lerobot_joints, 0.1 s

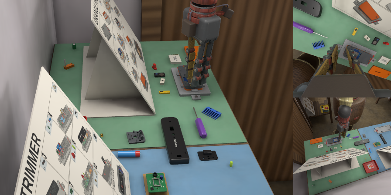R joints 41 14 35 107 -4 22 -50, 383 -313 872, 1 -4 -100, 22 -97 5, 28. Torso joints 246. Base. Camera 839 571 1418, -29 -80 -53, -94 33 2
{"j1.pos": 40.7, "j2.pos": 14.2, "j3.pos": 34.6, "j4.pos": 106.8, "j5.pos": -4.3, "j6.pos": 22.2, "j7.pos": -49.7, "grip.pos": 21, "t1.pos": 246.0, "forward.pos": 0.0, "left.pos": 0.0, "turn_left.pos": 0.0}

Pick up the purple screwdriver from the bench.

{"j1.pos": 36.8, "j2.pos": 13.0, "j3.pos": 35.8, "j4.pos": 107.1, "j5.pos": -7.3, "j6.pos": 22.9, "j7.pos": -21.2, "grip.pos": 21, "t1.pos": 246.1, "forward.pos": 0.0, "left.pos": 0.1, "turn_left.pos": 0.0}
